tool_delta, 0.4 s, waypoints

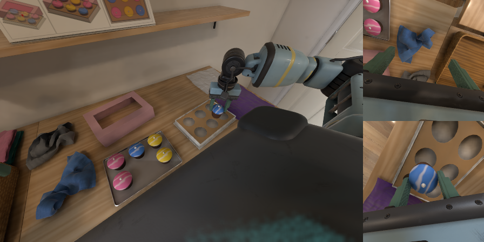R 169 390 403, -1 100 0, -99 -1 11, 54. L -416 254 47, 0 100 0, -81 0 -58, 110. Base. Head -35 50. Camera 510, 0 77 64, 100 0 0

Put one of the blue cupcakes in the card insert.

R455453515500500499499 L500500500 B500500500
